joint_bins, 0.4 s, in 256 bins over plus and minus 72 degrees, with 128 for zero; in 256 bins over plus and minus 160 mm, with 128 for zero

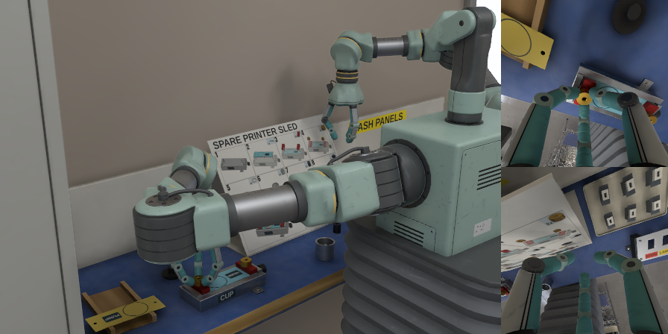R joints 119 32 -110 89 -99 105 -27, 527 -181 221, 0 0 -100, -70 -72 0, 35, tips 0 -25 146, 22 12 147, -22 13 147. L joints 72 83 -74 128 -128 109 -23, 334 405 57, 0 0 -100, 84 -54 0, 17, tips 0 16 146, 14 -8 146, -15 -9 146. Torso joints 348. Base. Camera -637 947 672, 78 -54 -32, -57 -82 -1

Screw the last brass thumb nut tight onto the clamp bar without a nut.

128 128 128 128 128 128 128 62 128 128 128 128 128 128 128 128 128 131 128 124 128 129 127 44 5 128 128 128 128 128 128 128 128 128 128 128 128 128
